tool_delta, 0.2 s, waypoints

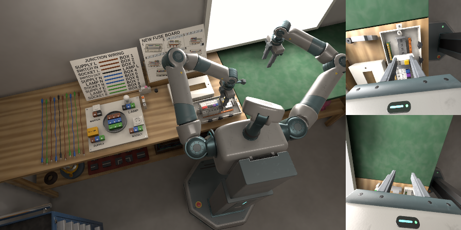R 543 1169 981, 0 100 0, 25 0 -97, 56. L 281 1314 789, 0 100 0, 25 0 -97, 44. Base. Camera 1408, -3 88 47, 100 3 0

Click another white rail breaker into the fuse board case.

R500500500500500500500 L497500501500500500490 B500500500
